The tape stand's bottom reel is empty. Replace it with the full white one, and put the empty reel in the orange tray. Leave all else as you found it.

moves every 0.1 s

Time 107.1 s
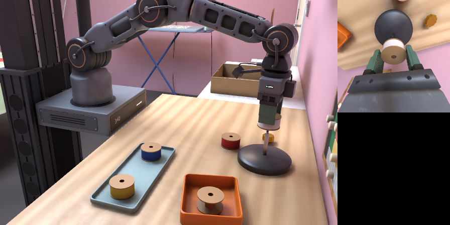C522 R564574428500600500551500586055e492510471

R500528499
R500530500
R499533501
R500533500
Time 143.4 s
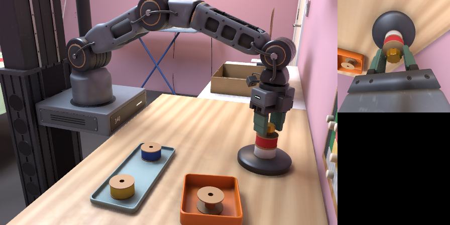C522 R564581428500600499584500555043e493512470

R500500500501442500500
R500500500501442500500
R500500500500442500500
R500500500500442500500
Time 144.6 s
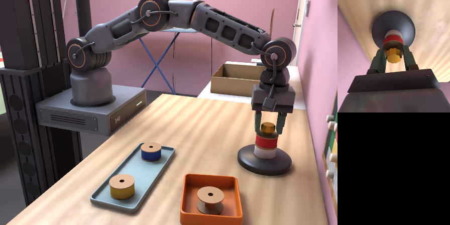C522 R564581428500600500401500513043e493512470

R500500500500474500500
R500499501500488500500
hold
hold
hold
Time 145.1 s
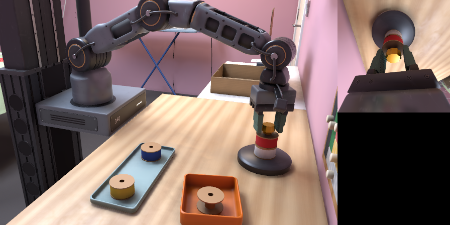C522 R564581428500600500400500497043e493512470

R500500500500500500483
hold
hold
hold
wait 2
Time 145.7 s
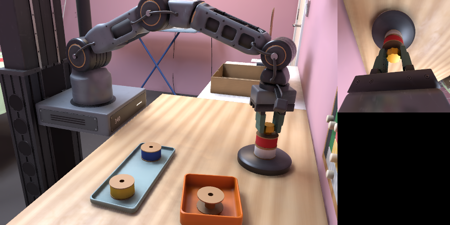C522 R564581428500600500400500497032e493512470

hold
R500500500500500500491
R500500500500508500500
R500500500500522500500
R500500500500538500500
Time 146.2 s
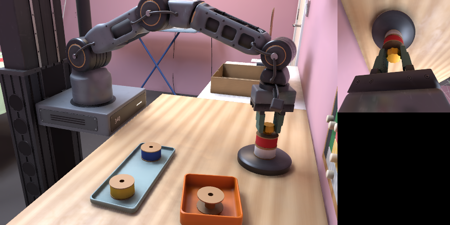C522 R564581428500600500401500510032e493512470

R500500500500549500500
R500500500500555500500
R499500500500557501500
R499500500500558501500
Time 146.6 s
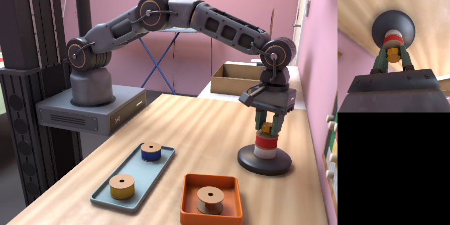C522 R564581428501600500434500575032e493512470

R499500500500558501500
R499500500500558501500
R499500500500558501500
R499500500500558501500
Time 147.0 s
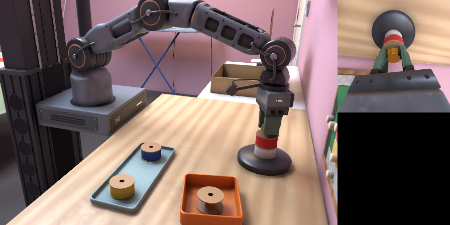C522 R564581428501600500511500599032e493512470

R499500500500558501500
R499500501500558501500
R499500501500558501500
R499500501500558501500
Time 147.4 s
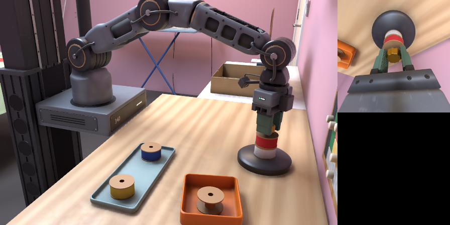C522 R564581428501600499581500559032e493512470

R499500501500558501500
R499500501501558501500
R500500502501558501500
R500500502500558501500
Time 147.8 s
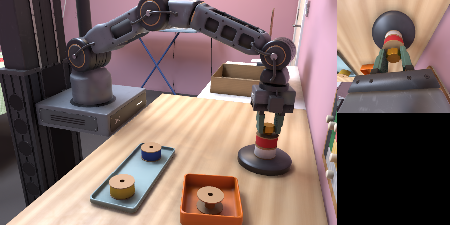C522 R564581428500600500598499481032e493512470

R500500502500558501500
R500500501500558501500
R500500501500558501500
R500500501500558501500
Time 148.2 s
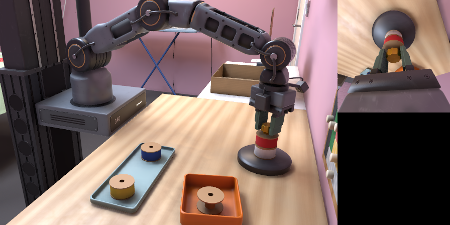C522 R564581428500600499552499415032e493512470

R501500501500558501500
R501500501500552500500
R500500501500540500500
R500500500500526500500
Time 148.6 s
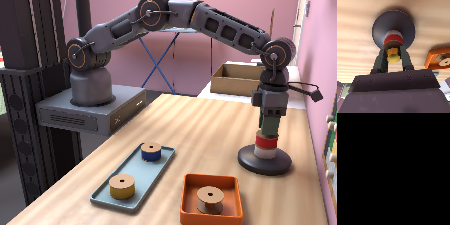C522 R564581428500600500483500402032e493512470

R500500500500512500500
hold
hold
R501500500500500500511
hold
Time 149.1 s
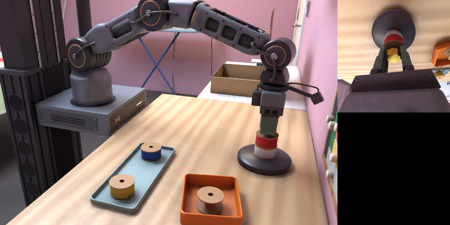C522 R564581428500600500472500404032e493512470

hold
hold
R499500500500498500500
R499500500500485500500
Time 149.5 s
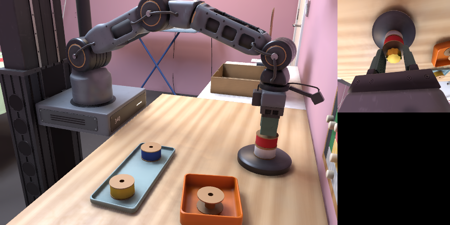C522 R564581428500600500473500404043e493512470

R500500500501470500500
R500500500501456500500
R500500500500447500500
R500500500500443499500
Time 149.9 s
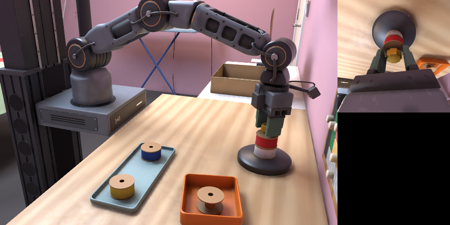C522 R564581428500600500529500404043e493512470

R500500500500442499500
R500500500500442500500
R500500500500442500500
R500500500501443500500
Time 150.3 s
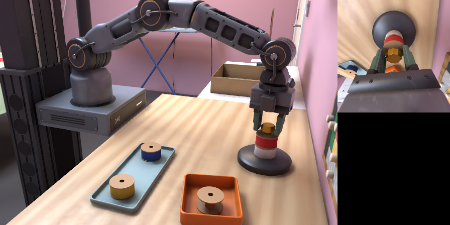C522 R564581428500600500590500457043e493512470

R500500500501443500500
R500500500500442500500
R500500500500442500500
R500500500500442500500
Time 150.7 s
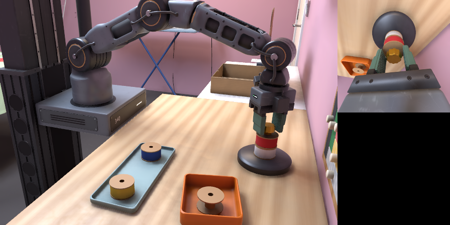C522 R564581428500600500593500537043e493512470

R500500500500442500500
R500500500500442500500
R500499500501442500500
R500500500501443500500
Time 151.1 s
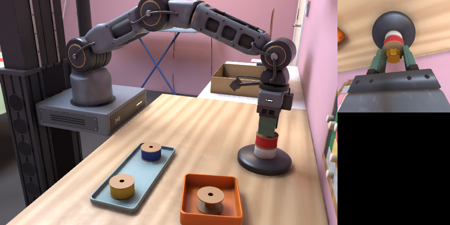C522 R564581428500600500535500594043e493512470

R500500500500443499500
R500500500500442499500
R500499500500442500500
R500500500500442500500
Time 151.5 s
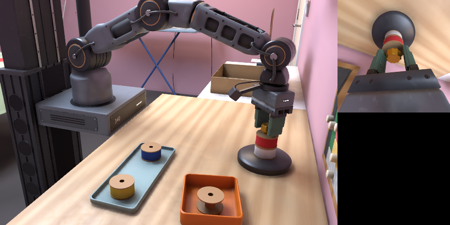C522 R564581428500600500455500590043e493512470

R500500500500442500500
R500500500500442500500
R500500500500444500500
R500500500501454500500
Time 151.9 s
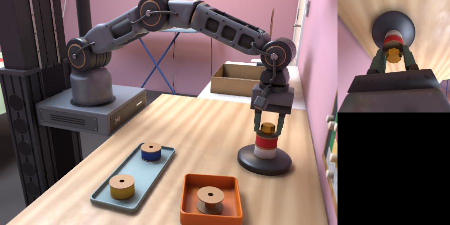C522 R564581428500600500404500528043e493512470

R500500500501466500500
R500500500500481500500
hold
hold
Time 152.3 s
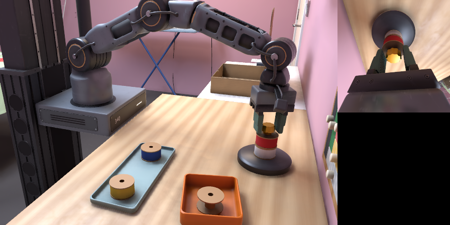C522 R564581428500600500400500496043e493512470

hold
R500500500500500500483
hold
hold
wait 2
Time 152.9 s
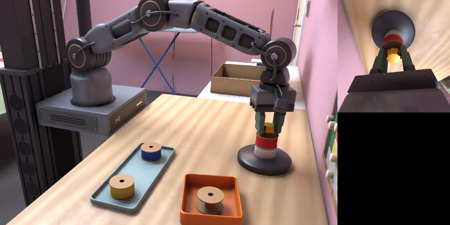C522 R564581428500600500400500496032e493512470

hold
R500500500500503500500
R500500500500515500500
R500500500500530500492
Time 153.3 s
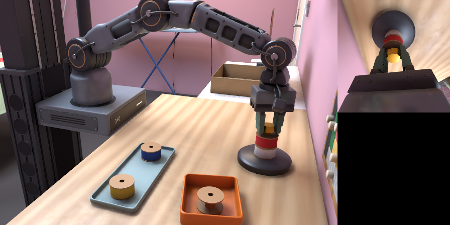C522 R564581428500600500400500505032e493512470

R500500500500544500500
R500500500500553500500
R500500500500557500500
R499500500500558500500
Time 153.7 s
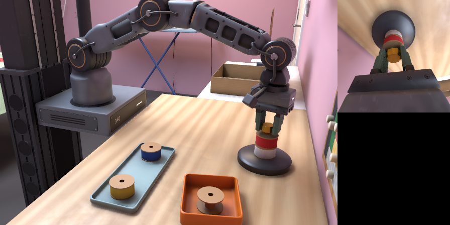C522 R564581428500600500427500568032e493512470

R499500500500558501500
R499500500500558501500
R499500500500558501500
R499500500500558501500
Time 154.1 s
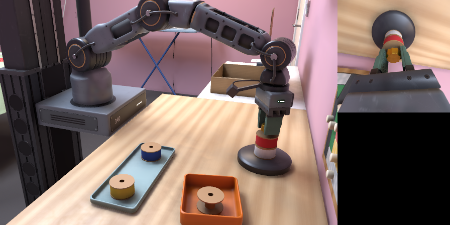C522 R564581428501600500501500600032e493512470

R499500500500558501500
R499500500500558501500
R499500501500558501500
R499500501500558501500
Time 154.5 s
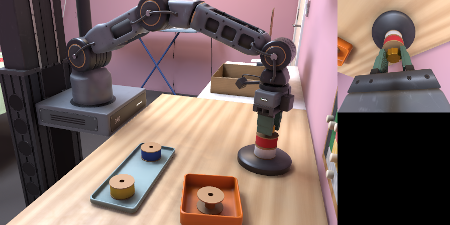C522 R564581428501600500574500567032e493512470

R499500501500558501500
R499500501500558501500
R499500501500558501500
R500500502500558501500
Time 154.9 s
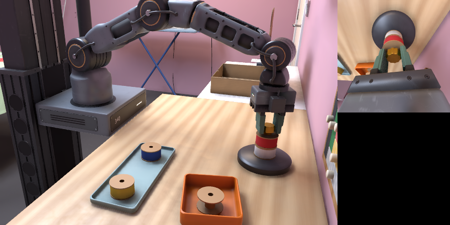C522 R564581428501600500600499490032e493512470

R500500502500558501500
R500500502500557501500
R500500501500558501500
R500500501501558501500
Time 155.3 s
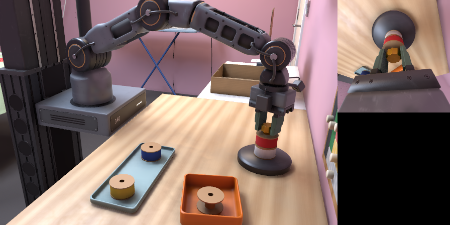C522 R564581428500600499560499420032e493512470

R500500501501558501500
R501500501500556501500
R501500501500546500500
R500500500500535500500
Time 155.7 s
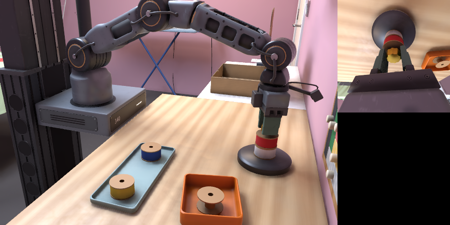C522 R564581428500600500490500401033e493512470

R500500500500520500500
R500500500500509500500
hold
hold
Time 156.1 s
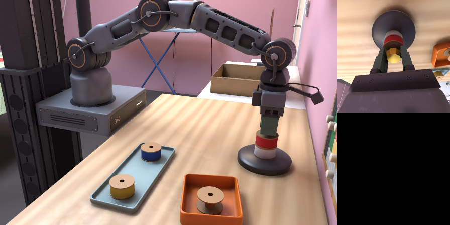C522 R564581428500600500473500404033e493512470

R500500500500501500537
hold
hold
hold
hold
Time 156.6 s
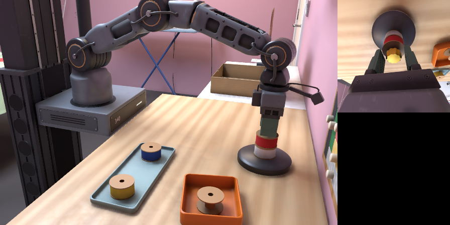C522 R564581428500600500473500404054e493512470

hold
hold
hold
R500499500
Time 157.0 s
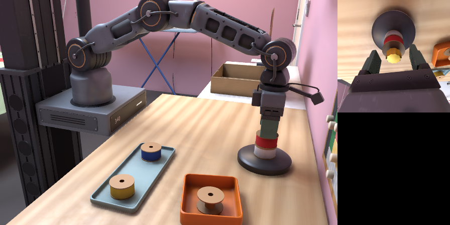C522 R564581428500600500472500404071e493512470

R500490500
R499478501
R494465504
R487459508
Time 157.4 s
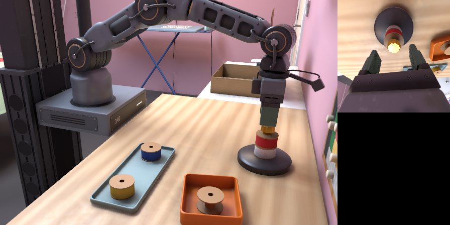C522 R562571429500600500472500404071e492509471

R476463514
R466472520
R460480523
R460485523
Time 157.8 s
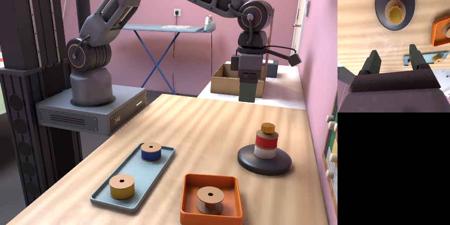C522 R548560437500600499472500404071e480491478

R467490519
R477493513
R488496507
hold
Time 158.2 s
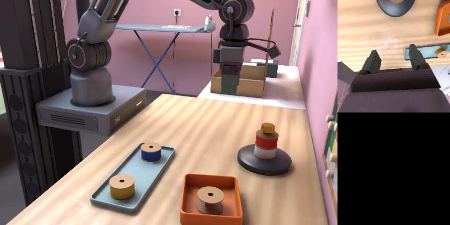C522 R540557442500600499472500404071e471483483

hold
hold
hold
hold
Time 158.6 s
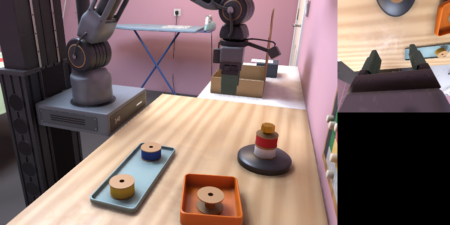C522 R540558442500600500472500404071e471483483

hold
hold
hold
hold
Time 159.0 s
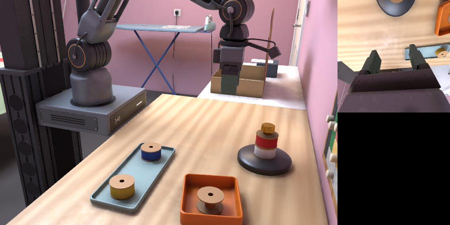C522 R540558442500600500472500404071e471483483

done
